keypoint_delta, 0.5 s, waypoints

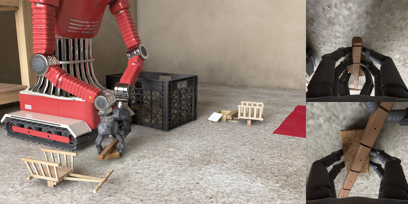R -193 489 1276, 6 100 8, 97 -8 22, 55, tips 18 -36 146, 18 35 146, -18 36 146, -18 -36 146. L -173 465 1390, -10 96 -26, 98 5 -18, 14, tips 19 15 145, 18 -16 145, -18 -16 145, -18 15 145. Camera 511, 0 20 98, 100 1 0

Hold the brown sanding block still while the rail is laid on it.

R500500500515498503486500497t500529491i500459485m500459485r500542484 L500500500505501500496500501t500503501i500499500m500499500r500501500
